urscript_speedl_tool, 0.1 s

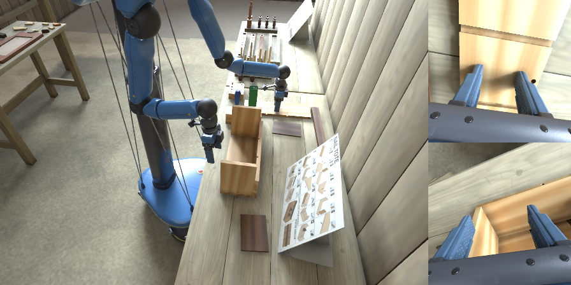R -3 832 799, 11 99 -6, 33 1 94, 80. L 358 965 1296, 0 100 0, 16 0 99, 50. Base. Camera 993, 0 69 72, 100 1 0

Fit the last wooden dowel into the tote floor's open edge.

speedl(in_tool([0.000, 0.000, 0.000, 0.00, 0.00, 0.00]), a=5) # right
rq_move(38) # right
speedl(in_tool([0.000, 0.000, 0.000, 0.00, 0.00, 0.00]), a=5) # left
rq_move(120) # left
set_base([0.000, 0.000, 0.00])
